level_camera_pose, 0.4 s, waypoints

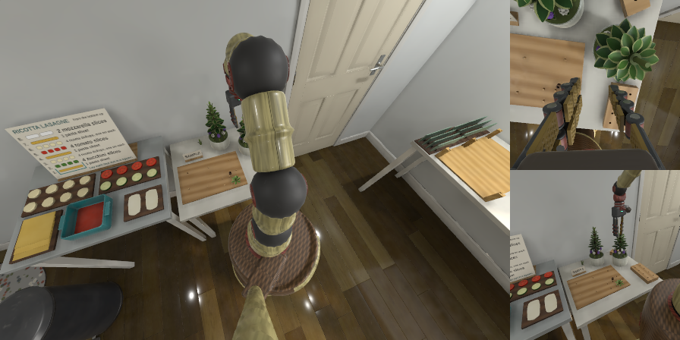R -80 642 679, 0 100 1, 87 -1 49, 39. Base. Camera 959, 0 86 51, 100 0 0
R480660420500600501587499549039 B500500500

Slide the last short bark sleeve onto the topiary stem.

R470692401500600500600500506028
